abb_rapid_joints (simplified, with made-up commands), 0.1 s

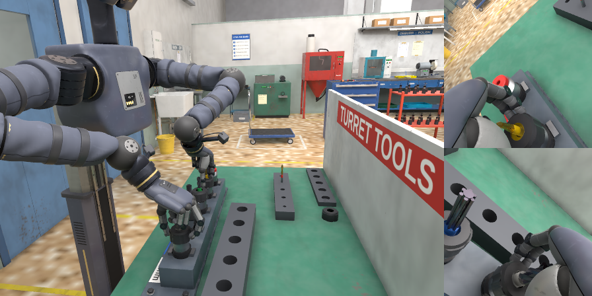R joints 68 83 -103 137 24 -49 69, 383 -278 120, 0 0 -100, 98 18 0, 44, tips 15 16 124, 24 74 125, 6 74 125, -10 43 56, -22 42 51. L joints 84 -1 -111 103 90 -106 -163, 345 20 120, -1 0 -100, 1 -100 0, 44, tips 15 -15 124, 24 -74 125, 6 -74 126, -10 -43 56, -22 -42 51. Torso joints 811. Base. Camera 646 -811 494, -27 92 -29, 96 27 -4
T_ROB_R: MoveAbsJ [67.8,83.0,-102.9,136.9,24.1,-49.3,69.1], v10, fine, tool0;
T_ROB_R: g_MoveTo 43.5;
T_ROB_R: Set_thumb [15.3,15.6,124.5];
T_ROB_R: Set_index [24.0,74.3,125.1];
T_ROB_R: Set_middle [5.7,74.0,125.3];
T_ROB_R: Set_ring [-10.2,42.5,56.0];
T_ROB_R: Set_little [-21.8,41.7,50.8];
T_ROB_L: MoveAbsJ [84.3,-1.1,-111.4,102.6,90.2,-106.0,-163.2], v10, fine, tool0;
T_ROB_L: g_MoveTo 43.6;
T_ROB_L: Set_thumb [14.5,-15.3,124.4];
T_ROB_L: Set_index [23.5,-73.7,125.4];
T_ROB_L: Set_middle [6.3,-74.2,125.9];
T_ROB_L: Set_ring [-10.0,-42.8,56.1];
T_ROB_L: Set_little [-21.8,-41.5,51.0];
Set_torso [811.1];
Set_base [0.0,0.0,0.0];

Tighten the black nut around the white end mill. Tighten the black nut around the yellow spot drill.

T_ROB_R: MoveAbsJ [68.0,83.2,-102.9,136.4,24.9,-48.2,67.5], v20, fine, tool0;
T_ROB_R: g_MoveTo 46.2;
T_ROB_R: Set_thumb [15.3,13.6,124.5];
T_ROB_R: Set_index [24.0,76.3,125.1];
T_ROB_R: Set_middle [5.7,76.0,125.3];
T_ROB_R: Set_ring [-10.6,42.1,55.8];
T_ROB_R: Set_little [-21.4,41.7,50.7];
T_ROB_L: MoveAbsJ [84.1,-1.1,-111.4,102.4,90.3,-106.0,-162.9], v10, fine, tool0;
T_ROB_L: g_MoveTo 46.3;
T_ROB_L: Set_thumb [14.5,-13.3,124.4];
T_ROB_L: Set_index [23.5,-75.7,125.4];
T_ROB_L: Set_middle [5.3,-76.2,125.9];
T_ROB_L: Set_ring [-10.0,-41.4,56.0];
T_ROB_L: Set_little [-21.4,-41.5,50.9];
